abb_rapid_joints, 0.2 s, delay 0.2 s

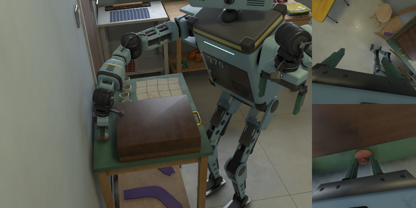R joints 109 21 -107 56 -93 68 -112, 664 -226 28, 14 -9 -99, 52 86 0, 34. L joints 28 122 20 109 128 -99 27, 354 416 404, 0 0 -100, 0 -100 0, 110. Torso joints 430. Base. Camera 1104 803 998, -47 -64 -60, -78 63 -6
T_ROB_R: MoveAbsJ [108.8,21.3,-106.9,55.6,-92.8,68.2,-111.7], vmax, fine, tool0;
T_ROB_R: g_MoveTo 34.3;
T_ROB_L: MoveAbsJ [27.5,121.6,19.5,109.2,127.7,-98.6,26.8], vmax, fine, tool0;
T_ROB_L: g_MoveTo 110.0;
Set_torso [430.0];
Set_base [0.0,0.0,0.0];

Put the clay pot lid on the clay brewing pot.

T_ROB_R: MoveAbsJ [108.8,21.3,-106.8,55.6,-92.8,68.2,-111.7], vmax, fine, tool0;
T_ROB_R: g_MoveTo 7.3;
Set_base [-0.1,0.1,0.0];
